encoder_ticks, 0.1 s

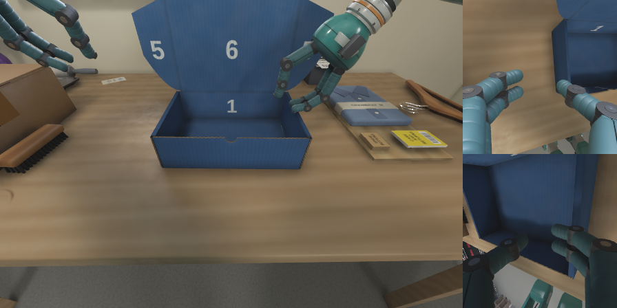R joints 59 41 -36 77 -93 80 -55, 543 -117 876, 1 56 -83, -2 -83 -56, 28, tips 0 -23 146, 12 22 146, -12 22 147. L joints 88 82 -84 106 -85 49 -52, 525 262 960, 35 -29 -89, -15 -96 25, 41, tips 0 29 146, 12 -28 146, -12 -28 147. Torso joints 477. Base. Head 0 42. Camera 192 0 1037, 74 0 -67, 0 -100 0
2714,2516,1637,2924,985,2955,1418,28,0,-23,146,12,22,146,-12,22,147,3051,2978,1090,3258,1080,2601,1453,41,0,29,146,12,-28,146,-12,-28,147,477,0,0,2048,2048,2526

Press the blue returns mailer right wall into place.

2713,2516,1637,2926,984,2954,1420,28,0,-23,146,12,22,146,-12,22,147,3051,2978,1090,3257,1080,2601,1452,41,0,30,146,12,-28,146,-12,-28,146,477,0,0,2048,2048,2526
